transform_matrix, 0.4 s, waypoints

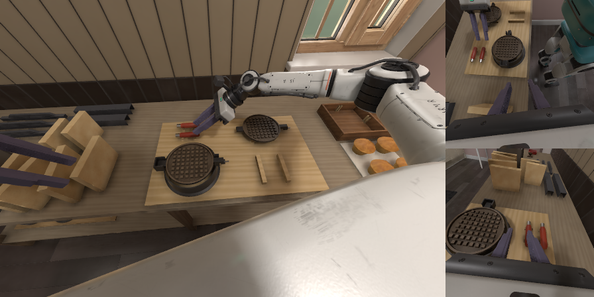R 564 -62 110, 17 73 -67, 97 -24 -1, 40. L 395 257 242, -2 -50 -87, -100 4 0, 45. Base. Head -19 54. Camera 139 -24 534, 56 -19 -81, -32 -95 0
right matrix: 0.168 0.970 0.174 0.564 0.645 -0.241 0.725 -0.062 0.746 -0.010 -0.666 0.110; gripper: 0.040
left matrix: -0.035 -0.999 -0.021 0.395 -0.865 0.040 -0.501 0.257 0.501 0.000 -0.865 0.242; gripper: 0.045
base: 0.000 0.000 0.000
head: -0.330 0.943

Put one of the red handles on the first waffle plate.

right matrix: 0.180 0.968 0.176 0.608 0.681 -0.251 0.688 -0.043 0.710 -0.004 -0.704 0.080
left matrix: -0.035 -0.999 -0.021 0.395 -0.864 0.041 -0.502 0.258 0.502 0.000 -0.865 0.242
